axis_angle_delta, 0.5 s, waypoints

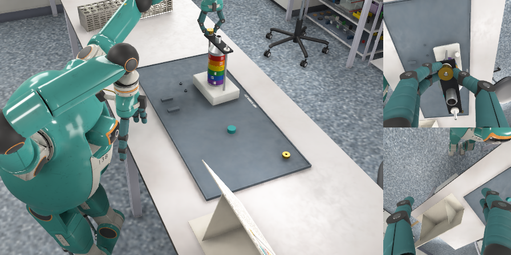R 319 -192 367, 0 0 -100, 1 100 0, 126, tips 0 -75 146, 12 74 147, -12 74 147. L 399 607 275, 0 0 -100, 91 42 0, 17, tips 0 17 144, 12 -17 146, -12 -17 146. Base. Camera 630 -973 1108, -14 74 -65, 98 20 1

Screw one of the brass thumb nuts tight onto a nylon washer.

right position: 0.0 0.0 0.0; rotation: -0.55 0.84 0.00 0.1
left position: 0.1 -0.2 0.1; rotation: 0.00 -0.01 -1.00 67.0; gripper: 0.3; thumb: 0.0 -2.2 -1.0; index: 0.0 1.9 -0.8; middle: 0.0 1.9 -0.7
base: 0.0 0.0 0.0
